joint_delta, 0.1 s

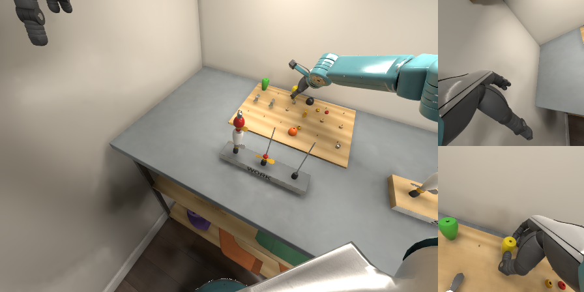R joints 98 55 -115 63 58 -39 100, 659 -526 885, 34 17 -93, 51 -86 3, 15, tips 17 24 107, 18 65 108, 7 43 75. L joints 118 19 -63 94 70 -115 58, 500 92 1245, 3 14 -99, -100 6 -2, 96, tips 15 12 123, 21 -106 124, 4 -106 125. Torso joints 277. Base. Head -19 50. Camera 153 -25 1326, 60 -21 -77, -33 -95 0

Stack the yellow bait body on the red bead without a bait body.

R511506503510503488493499t499501499i500498499m500500499 B500500500 E501500
